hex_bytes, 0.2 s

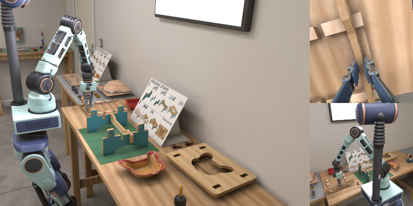R -420 733 1826, 0 100 0, -88 0 -47, 14. Base. Camera 768, 1 35 94, 100 -4 0

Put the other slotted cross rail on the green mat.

8027FC686800800800FF2800800800
